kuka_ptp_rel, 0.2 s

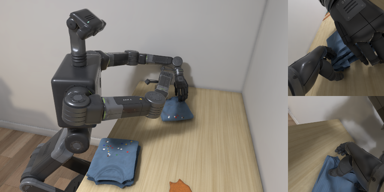R joints 81 -16 -88 57 89 -56 -25, 420 268 25, 0 -5 -100, -7 100 -5, 69, tips 15 5 125, 21 89 126, 4 89 126, -13 90 122, -27 92 108. L joints 73 48 -71 64 117 -75 -78, 550 277 27, 1 -9 -100, -8 99 -9, 70, tips 15 -4 124, 21 -89 125, 4 -89 125, -12 -89 122, -27 -89 109. Torso joints 242. Base. Camera 236 -894 791, 6 84 -54, 100 -8 -1

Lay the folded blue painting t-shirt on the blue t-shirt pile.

R: PTP_REL {A1 -0.31, A2 0.18, A3 -0.13, A4 0.14, A5 -0.19, A6 0.20, A7 -0.05}
R: GRIP(69.1)
L: PTP_REL {A1 -0.33, A2 -0.11, A3 0.02, A4 -0.01, A5 -0.09, A6 0.29, A7 -0.13}
L: GRIP(69.6)
